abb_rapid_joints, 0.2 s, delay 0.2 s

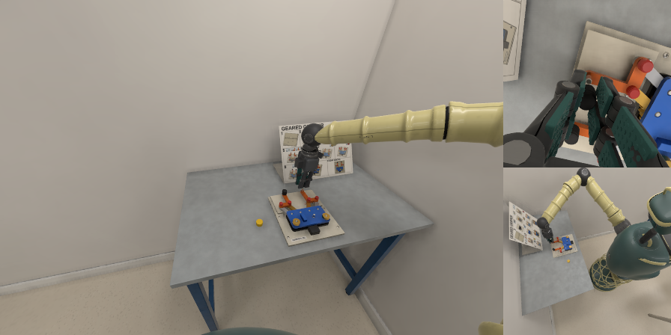R joints 126 40 48 105 113 69 126, 735 -206 89, 0 0 -100, -97 -25 0, 15. Torso joints 560. Base. Camera 139 3 577, 82 3 -57, 4 -100 0
MoveAbsJ [125.8,39.9,48.5,104.9,113.2,68.6,126.2], vmax, fine, tool0;
g_MoveTo 15.1;
Set_torso [560.3];
Set_base [0.0,0.0,0.0];

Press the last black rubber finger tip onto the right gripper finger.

MoveAbsJ [125.6,40.4,48.1,104.7,112.9,68.4,125.6], vmax, fine, tool0;
g_MoveTo 0.0;
